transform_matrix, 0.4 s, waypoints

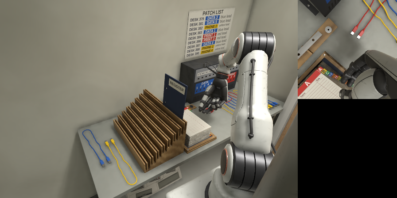R 505 -259 128, -20 84 -50, 1 -51 -86, 14, tips 21 49 176, 34 84 178, 9 87 179, -14 57 94, -30 56 85. Base. Camera -100 373 705, 76 -37 -53, -44 -90 -1
matrix: 0.980 0.012 -0.201 0.505 0.179 -0.506 0.844 -0.259 -0.092 -0.862 -0.498 0.128; gripper: 0.014; thumb: 0.021 0.049 0.176; index: 0.034 0.084 0.178; middle: 0.009 0.087 0.179; ring: -0.014 0.057 0.094; little: -0.030 0.056 0.085
base: 0.000 0.000 0.000

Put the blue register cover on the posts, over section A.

matrix: 0.988 0.061 -0.141 0.480 0.131 -0.809 0.573 -0.187 -0.079 -0.584 -0.808 0.256; gripper: 0.013; thumb: 0.021 0.050 0.176; index: 0.033 0.083 0.178; middle: 0.009 0.084 0.179; little: -0.030 0.055 0.084
